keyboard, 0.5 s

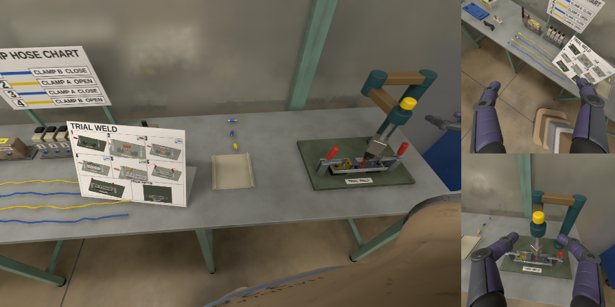R 555 372 436, -15 40 90, 99 0 16, 65, tips 0 -41 146, 0 41 146. L -540 205 -9, -32 73 60, 76 -17 63, 126, tips 0 75 146, 0 -74 147. Base. Head -28 50. Camera 1626, 0 77 64, 100 0 0

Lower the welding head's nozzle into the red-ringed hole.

esc
